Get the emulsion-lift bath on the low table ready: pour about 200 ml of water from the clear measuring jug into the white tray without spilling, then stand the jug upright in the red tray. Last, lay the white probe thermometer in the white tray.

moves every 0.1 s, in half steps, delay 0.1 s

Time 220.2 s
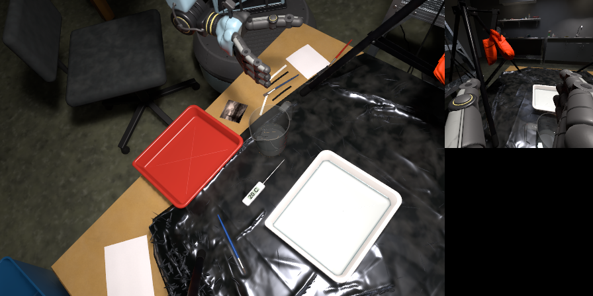C563 R510665400586506450450505414153t500408676i530590678m500590678r470590678e447547453

hold
R500500497500502500500
R499500492499504502500
R498502477500510503500
R498502459499518504500
R495506438498528509500
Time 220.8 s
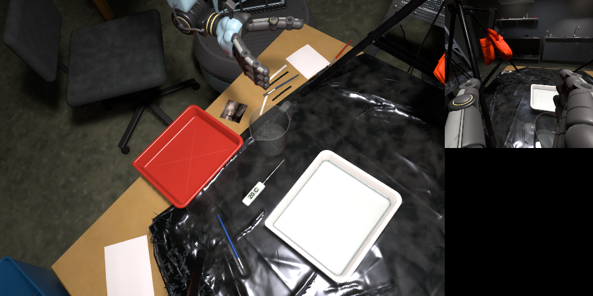C563 R509665397584507447447504416153t500408676i530590678m500590678r470590678e448546453

R492510420500538513500
R489512414501546514500e526488501
R483514418505548515500e530488502
R480518428508548515500
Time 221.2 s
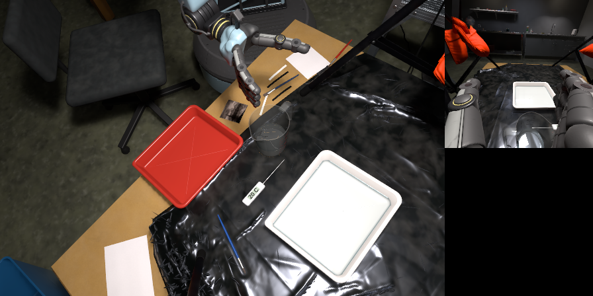C563 R507667381568513428427499432153t500408676i530590678m500590678r470590678e452545453

R480522441514548514500
R478526452517550514500
R479532469521548512500
R482538484525546511500
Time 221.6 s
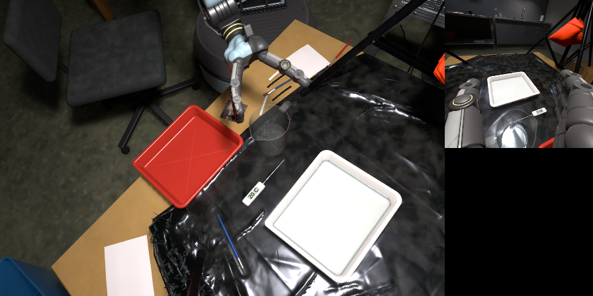C563 R502671367538525411408496460153t500408676i530590678m500590678r470590678e462542452

R485540503529546509500
R493544520533544507500
R503548537537542503500
R511548552538538498500
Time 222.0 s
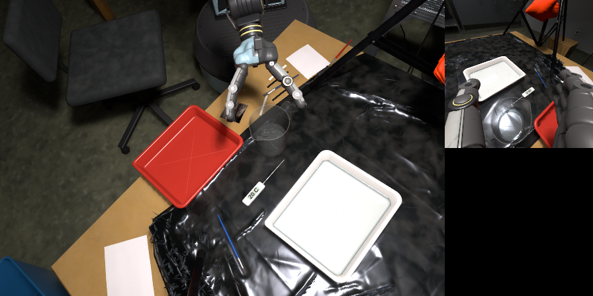C563 R498681366507544411401496490153t500408676i530590678m500590678r470590678e476539453

R521544562539536497500
R530544570541532495500
R535538569536526494500
R530530560529520493500
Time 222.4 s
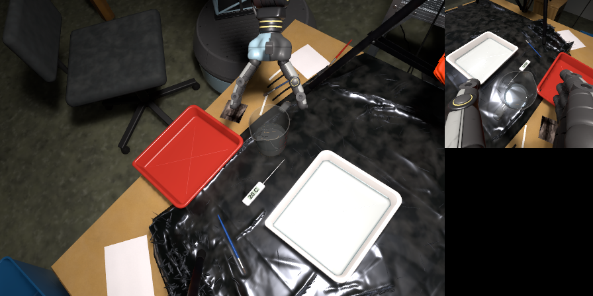C563 R503692380487570429401500517153t500408676i530590678m500590678r470590678e492534458

R523520544521514494500
R513512524513508498500
R507506511508504499500
R502502504
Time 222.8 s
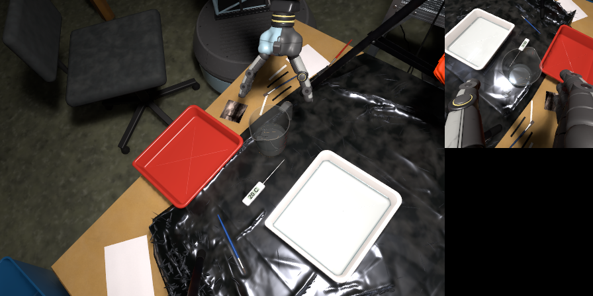C563 R507696388484578439403501526153t500408676i530590678m500590678r470590678e497533460

hold
R500500500
hold
R498502499t500502500i500497500m500497500r500497500
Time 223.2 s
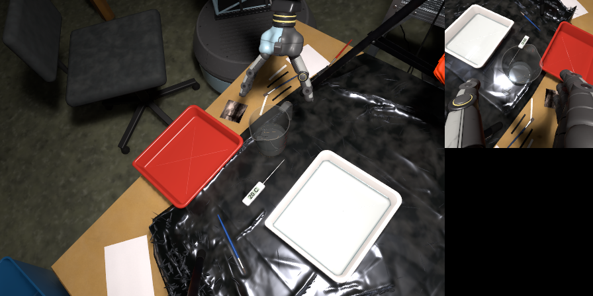C563 R507697389484579441403500526153t500408676i530590678m500590678r470590678e498533460

R495506496t500506500i500494500m500494500r500494500
R489516488t500509500i500491500m500491500r500491500
R484532476t500511500i500490500m500490500r500490500
R480548465t500503501i500499500m500499500r500499500
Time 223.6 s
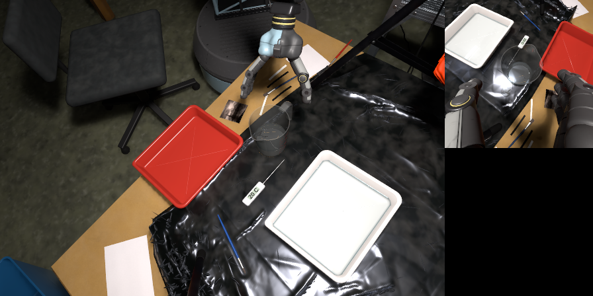C563 R506698388484579441403500526148t500413676i530584679m500584679r470584679e497534458

R481560458t500497500i500501500m500501500r500501500
R486562454t500498499i500499499m500499499r500499499
R488560456t500502499
R491552461t500505499i500496500m500496500r500496500
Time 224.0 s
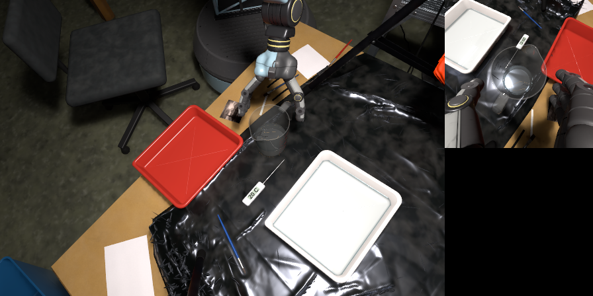C563 R502710379484579441404500526143t500415677i530581678m500581678r470581678e494545448

R493540471t500505500i500498500m500498500r500498500
R496526480t500508502i500495501m500495501r500495501
R496514489t500499500i500499500m500499500r500499500
R497506495t500501500
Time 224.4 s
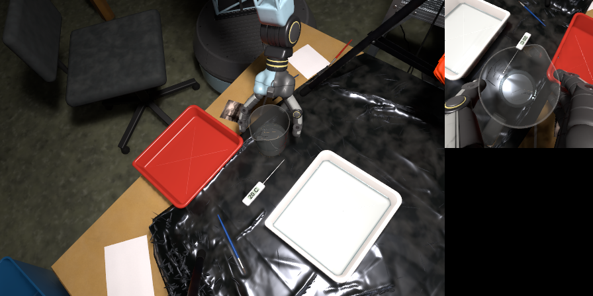C563 R501719372484579441404500526133t500421676i530577678m500577678r470577678e493554441

Rt500507501i500496501m500496501r500496501
R500500500t500500499i500501500m500501500r500501500
hold
hold
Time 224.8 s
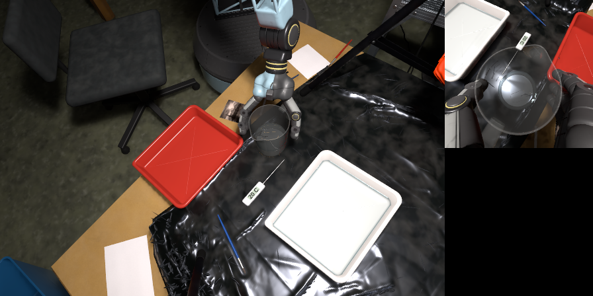C563 R500720371484579441404500526127t500425677i530574679m500574679r470574679e492555440

Rt500501499i500498499m500498499r500498499
Rt500506500i500494500m500494500r500494500
Rt500510500i500491500m500491500r500491500
Rt500511500i500490500m500490500r500490500
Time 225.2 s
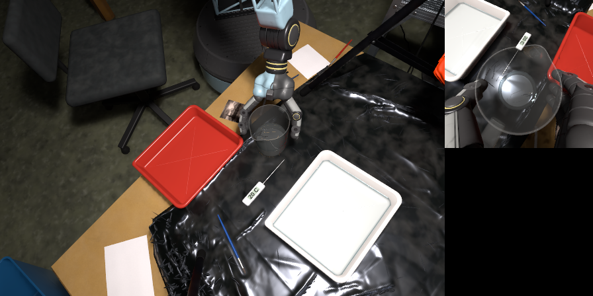C563 R500720371484579441404500526124t500425676i530572678m500572678r470572678e492555440

Ri500489500m500489500r500489500
Rt500506500i500489500m500489500r500489500
Rt500493500i500488500m500497500r500488500
Ri500488500m500501500r500488500
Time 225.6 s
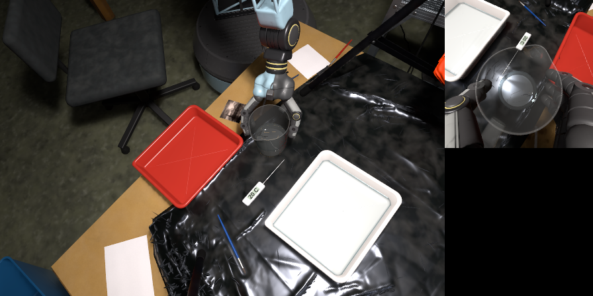C563 R500720371484579441404500526108t500432676i530560678m500563678r470560678e492555440

Rt500505501i500499500m500497500r500499500
Rt500521501i500499500m500492500r500499500
Rt500533500i500495500m500486500r500496500
Rt500528500i500491500r500492500
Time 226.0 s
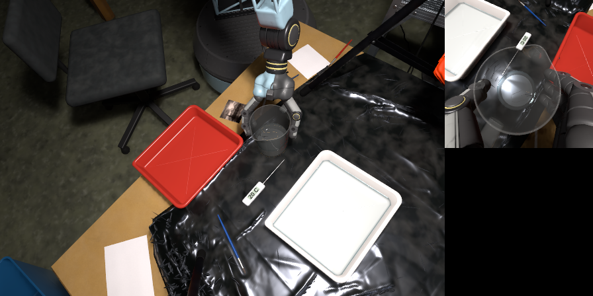C563 R500720371484579441403500526107t500432676i530559678m500562678r470557678e492555440

Rt500528499i500484500m500481500r500485500
Rm500480500
hold
Ri500484499r500485499
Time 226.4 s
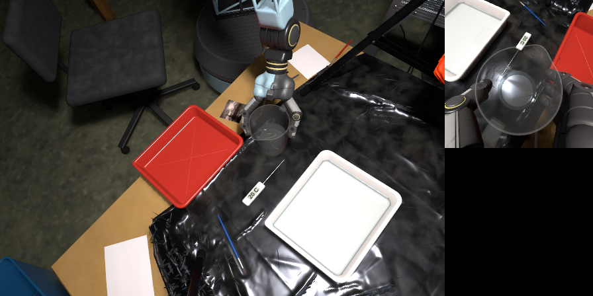C563 R500720371484579441403500526106t500434676i530559678m500562678r470557678e493555440

hold
hold
hold
hold
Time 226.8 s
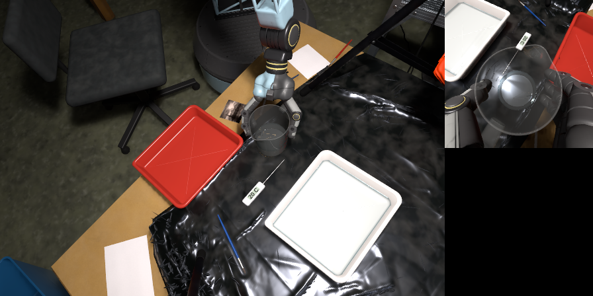C563 R500720371484579441403500526106t500433676i530558678m500562678r470557678e492555440

hold
hold
hold
hold
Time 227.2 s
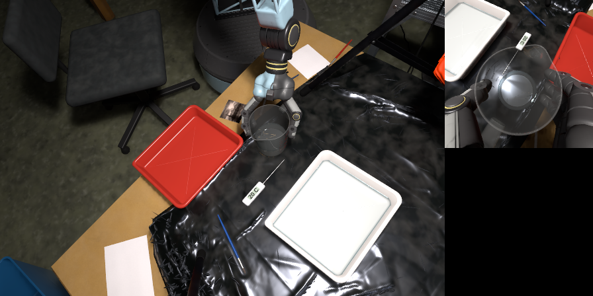C563 R500720371484579441404500526106t500433676i530558678m500562678r470557678e492555440

hold
hold
R500498500
R500492500
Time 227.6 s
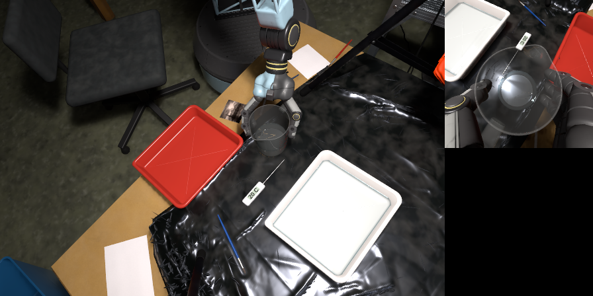C563 R500720371484579441404500526106t500433676i530558678m500562678r470557678e492555440

R500482500
R500462500
R500448500
R500442500
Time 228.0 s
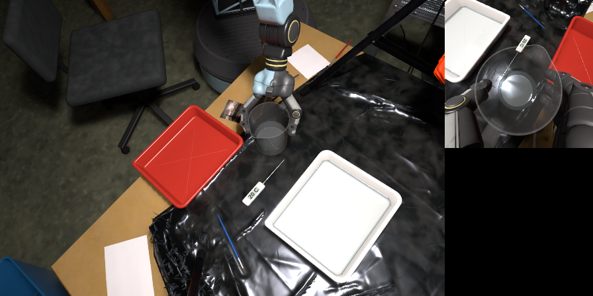C563 R500714371484579441403500526106t500433676i530558678m500562678r470557678e493550444

R500450500
R502466501
R500482500
R500492500
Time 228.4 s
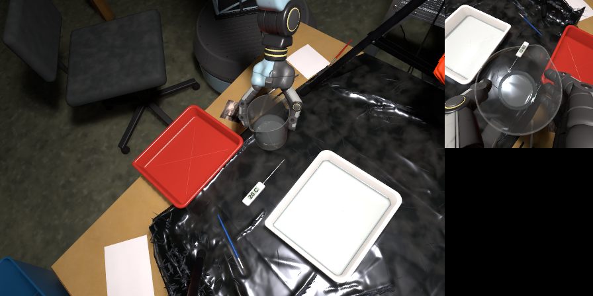C563 R500707371484579441403500526106t500433676i530558678m500562678r470557678e494544449

hold
hold
R505494497501502498500
R513488490503506497500e525494508
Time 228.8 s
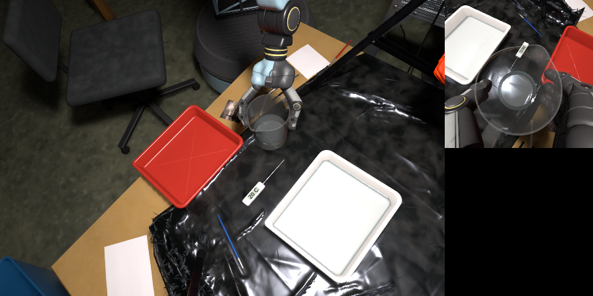C563 R500706371484579441404500526106t500433676i530558678m500562678r470557678e494544449

R524482481505510494500e544490513
R533480473511512491500
R536478470512514489500
R533482473508512491500
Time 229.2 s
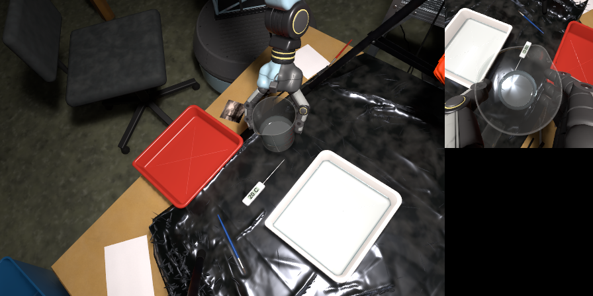C563 R506704367484583447406504534106t500433676i530558678m500562678r470557678e502542451

R529486478506510492500e548504512
R524490478505510494500e526508504
R525492480505510494500e500506494
R525494480506508492500e470506485
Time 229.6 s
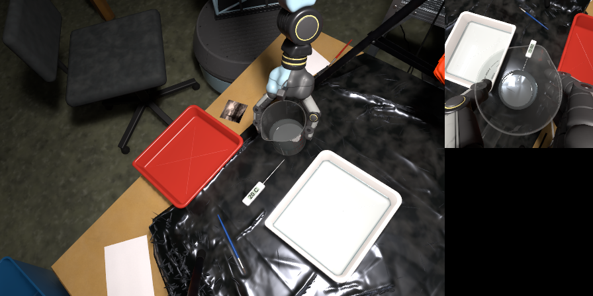C563 R512701361485587452409507541106t500433676i530558678m500562678r470557678e512543454

R529494475506510490500e444510476
R543494465509514487500e428522465
R555492457511518483500e426532461
R564490449514520478500e430544456
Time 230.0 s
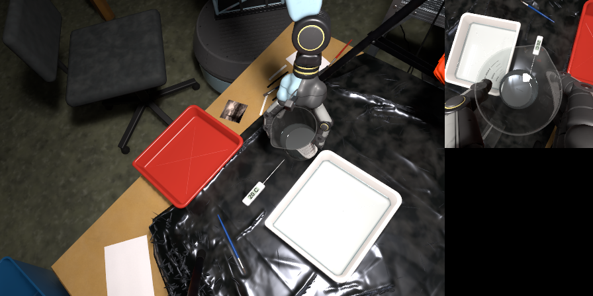C563 R520701355488590459414511550106t500433676i530558678m500562678r470557678e503546448

R573492442513520472500
R580494434513520469500
R584496432513520469500e446582443
R585498431513518469500e462588446
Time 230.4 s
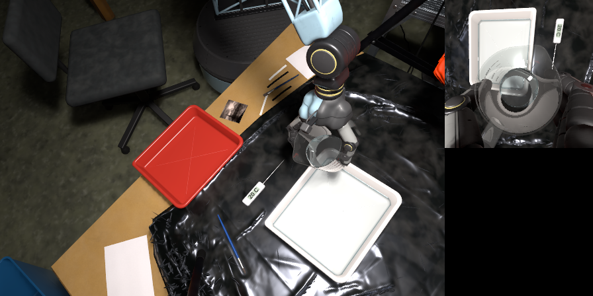C563 R536700342500595470426520565106t500433676i530558678m500562678r470557678e490557439

R584500429512516468500
R584504429509514468500
R582506431507512467500
R577512437506508468500e488608461
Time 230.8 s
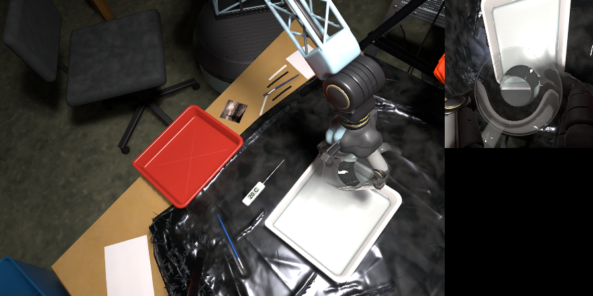C563 R556701325520595478442530576106t500433676i530558678m500562678r470557678e485583426

R564516447505504470500e482610466
R540518466505504473500e475588476
R516512482504502477500e465564486
R504506493503500481500e458546493
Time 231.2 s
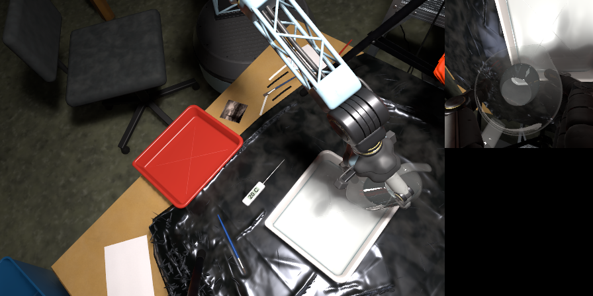C563 R565704317535592481450535579106t500433676i530558678m500562678r470557678e483599421

R497506497501500483500e458538493
R497504500502500486500
R494502500503500487500
R496502499503500487500
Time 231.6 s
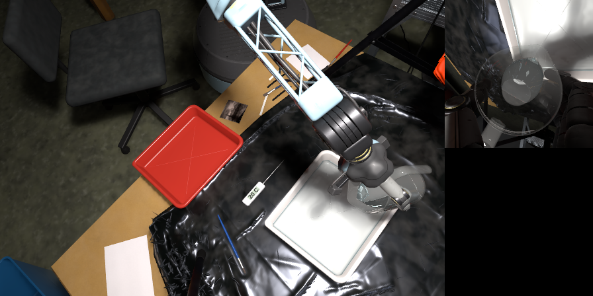C563 R565705316545588483453539579106t500433676i530558678m500562678r470557678e475607420

R494504498502500488500e469532500
R494504500502500488500
R496504499503500487500e470536501
R496502499503500487500
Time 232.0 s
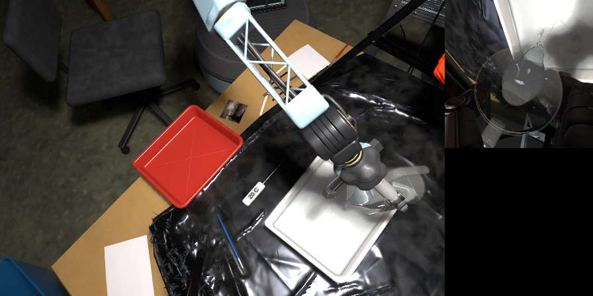C563 R564707316552584485457541580106t500433676i530558678m500562678r470557678e470613420

R494504500505500488500
R494504500503500490500
R494504498502500488500
R493504499503500487500
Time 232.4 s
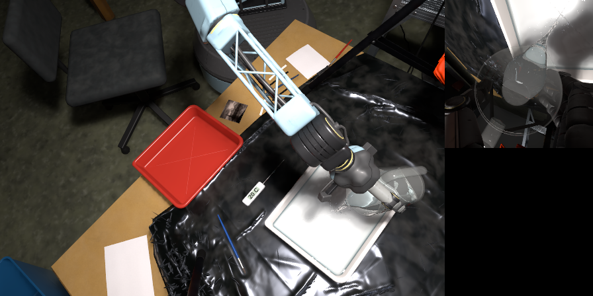C563 R563708316559580487460543581106t500433676i530558678m500562678r470557678e465621420

R494504500503500487500e477538502
R496502499502500491500
R496502499502500491500
Re487528502
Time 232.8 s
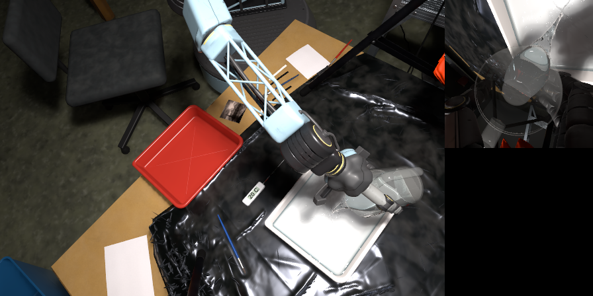C563 R562709316564576488463544582106t500433676i530558678m500562678r470557678e462626420

R497500500
hold
hold
hold
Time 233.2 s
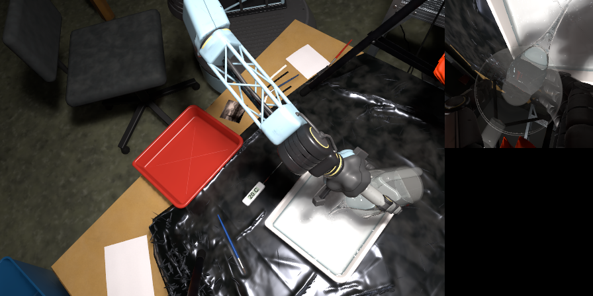C563 R562710316565575488464544582106t500433676i530558678m500562678r470557678e461630421

hold
hold
hold
hold
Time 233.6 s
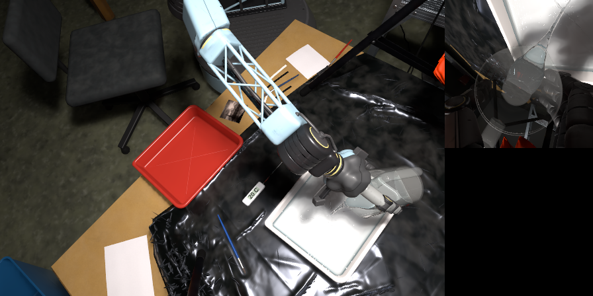C563 R562710316565575488464544582106t500433676i530558678m500562678r470557678e461630420

hold
hold
hold
R502496501500500503500
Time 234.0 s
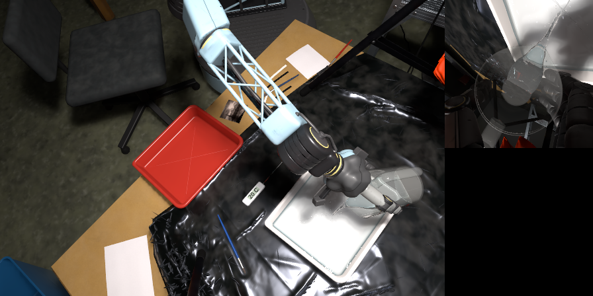C563 R562710316565575488464544582106t500433676i530558678m500562678r470557678e461630421

R503492503498500509500
R507486504494500516500
R512480505493500523500
R515480504492500528500
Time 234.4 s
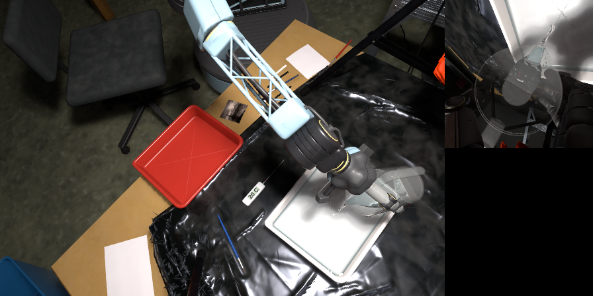C563 R563708316558580486460543581106t500433676i530558678m500562678r470557678e463625420

R515480504491500532500
R505476507491500532500
R496468507490500533500
R478466510491500535500
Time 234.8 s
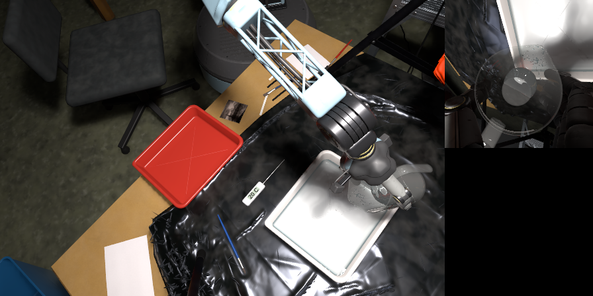C563 R564704317539590481451538579106t500433676i530558678m500562678r470557678e473610420

R464466514490500536500
R452474517490500536500
R446482517489500538500
R448494518490500539500
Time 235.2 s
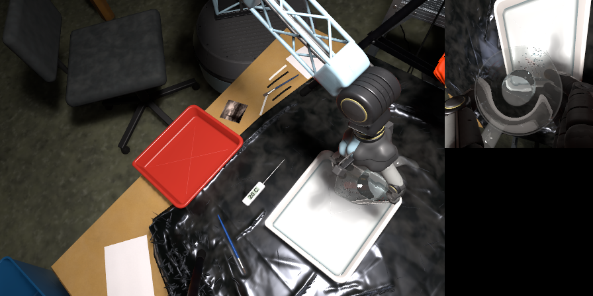C563 R556698320514596474442529576106t500433676i530558678m500562678r470557678e480593422

R445496519490500539500
R445500519492500538500e547454516
R445502519490500536500
R448506518489500538500
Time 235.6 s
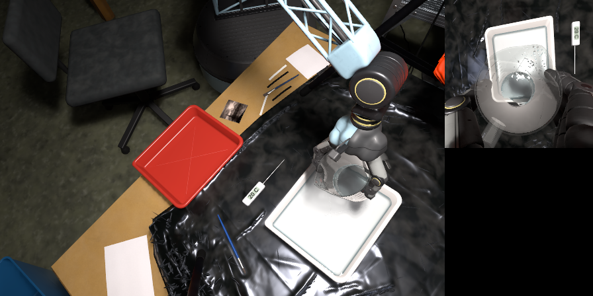C563 R544698323488594467435518574106t500433676i530558678m500562678r470557678e488582426

R445510519490502539500
R449510517492502538500
R453512515491500535500
R466510513494500526500
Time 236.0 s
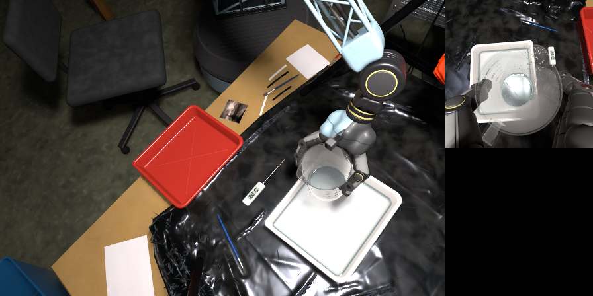C563 R532700327463585461433505574106t500433676i530558678m500562678r470557678e498577429

R481506510496500515500
R490502505
R499498502500500503500
hold
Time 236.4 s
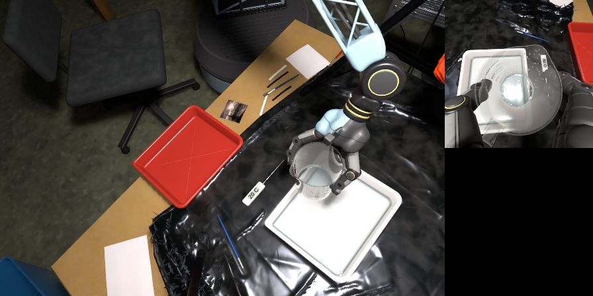C563 R528701328456580459432501574106t500433676i530558678m500562678r470557678e502577429

hold
hold
hold
R492498504
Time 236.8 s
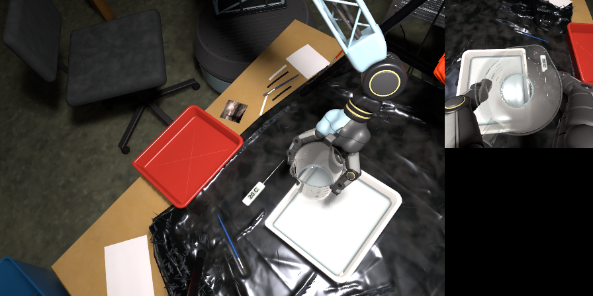C563 R528701328455579459432500574106t500433676i530558678m500562678r470557678e503577429

R478498507500498500500
R450498515500496500500
R425498523500494500500
R406498528501492498500
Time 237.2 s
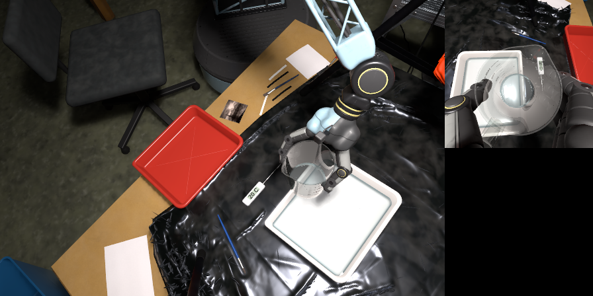C563 R521701331456579458431500572106t500433676i530558678m500562678r470557678e499574430

R399498529501490498500
R393498533500490500500
R393498533500492500500
R395498531501492498500
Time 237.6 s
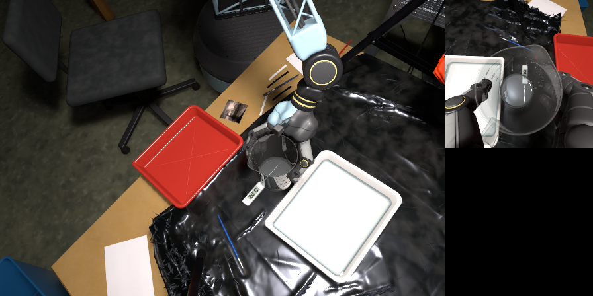C563 R499702337459579454426500567106t500433676i530558678m500562678r470557678e486564434

R393498530503492500500
R395498531502490501500
R396498533500490500500
R393498533500492500500
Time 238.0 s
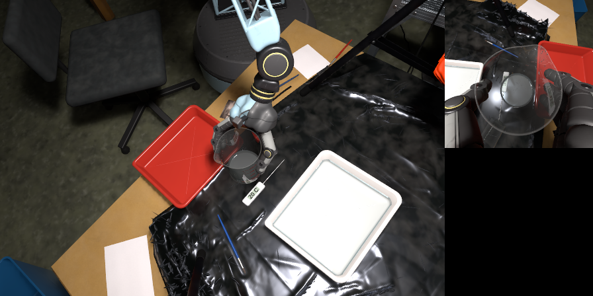C563 R477702344463579452421500561106t500433676i530558678m500562678r470557678e474556440

R393498530500492500500
R393498530500492500500
R395498531501492498500
R395498531501490498500
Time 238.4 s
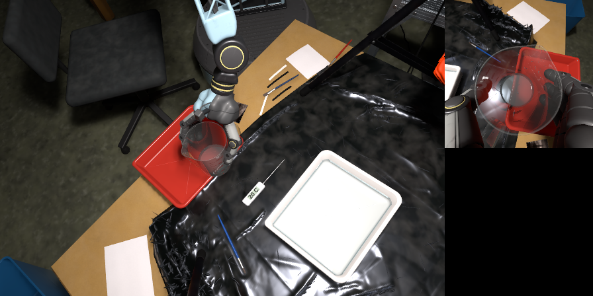C563 R454702351466579449417500556106t500433676i530558678m500562678r470557678e462551445

R398500531500490500500
R406506528500492500500e448496521
R422518523500494500500e471504509
R451534514500496500500e484520491
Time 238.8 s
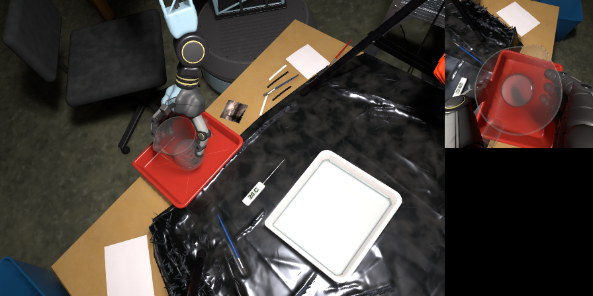C563 R433703357470580447413500550106t500433676i530558678m500562678r470557678e448548451

R474552509e491534477
R492554504e499538470
R500546503e499536473
R502532501e496528483
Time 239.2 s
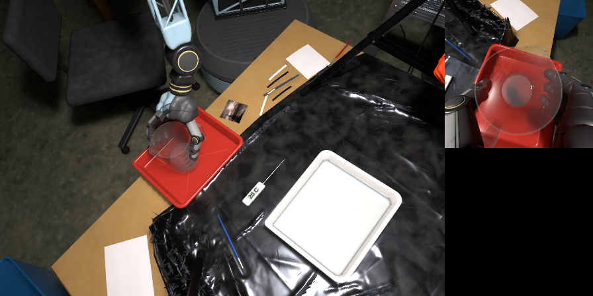C563 R428715359471580447413500549106t500433676i530558678m500562678r470557678e445556447

R500522500e493520489
R500510500e495510496
Re497504497
R502502501
